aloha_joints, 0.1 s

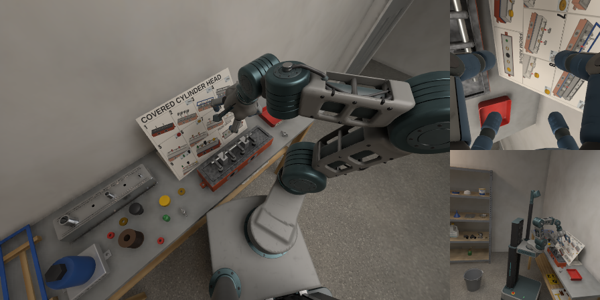R joints 41 -102 -28 132 38 50 40, 442 43 243, 49 8 -87, 85 -26 46, 100, tips 0 -59 158, 59 0 157, 0 59 157, -59 0 157. Torso joints 589. Base. Head -10 58. Camera 8 151 696, 52 -9 -85, -17 -99 0
[0.723, -1.779, -0.491, 2.303, 0.660, 0.874, 0.690, 0.62, 0.000, -0.059, 0.158, 0.059, 0.000, 0.157, 0.000, 0.059, 0.157, -0.059, 0.000, 0.157, 0.589, 0.000, 0.000, 0.000, -0.173, 1.014]

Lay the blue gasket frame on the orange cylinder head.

[0.693, -1.868, -0.479, 2.257, 0.826, 0.821, 0.649, 0.62, 0.000, -0.060, 0.158, 0.060, 0.000, 0.157, 0.000, 0.060, 0.157, -0.059, 0.000, 0.157, 0.589, 0.000, 0.000, 0.000, -0.173, 1.014]
